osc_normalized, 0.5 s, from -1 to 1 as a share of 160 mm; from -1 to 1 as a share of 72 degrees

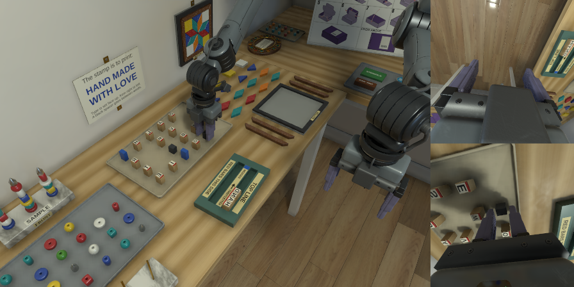R 219 -222 33, 0 0 -100, -2 100 0, 30. L 330 240 216, 0 0 -100, 0 -100 0, 94. Base. Camera 778 247 725, -56 -43 -71, -60 80 -1

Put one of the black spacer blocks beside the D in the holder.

[0.002, 0.000, -0.010, 0.000, 0.000, 0.000, 0.75, 0.000, 0.000, 0.000, 0.000, 0.000, 0.000, -1.00, 0.000, 0.000, 0.000]
